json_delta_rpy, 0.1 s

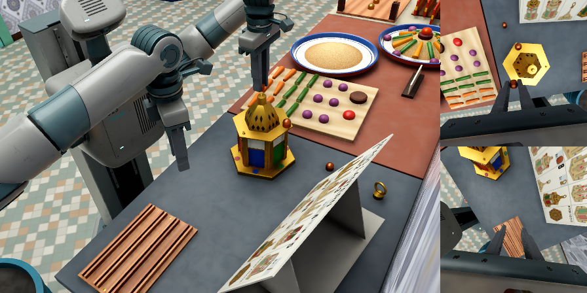R 453 -98 241, 0 0 -100, 88 -47 0, 42. L 403 262 217, 1 0 -100, 8 -100 0, 22. Base. Camera 939 -449 794, -53 52 -67, 75 66 -8

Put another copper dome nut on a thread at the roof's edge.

{"left": {"position": {"x": -0.6, "y": -0.4, "z": -0.7}, "grip": 0.00}}
